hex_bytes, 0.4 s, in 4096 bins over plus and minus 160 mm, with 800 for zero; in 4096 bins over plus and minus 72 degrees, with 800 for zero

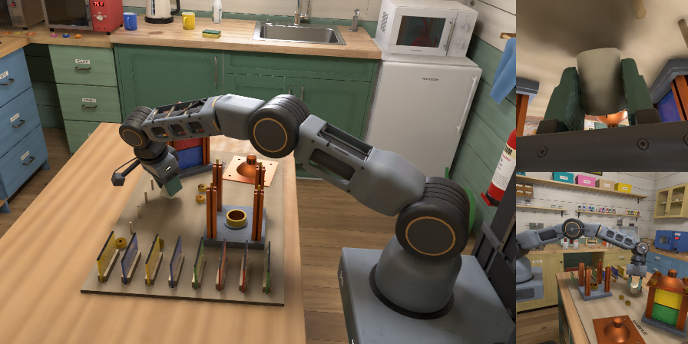R -195 588 895, 24 94 23, -69 0 73, 36. Base. Camera 649, 3 52 86, 100 -5 0

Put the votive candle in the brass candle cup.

7E77F77E67415376DFFE4800800800
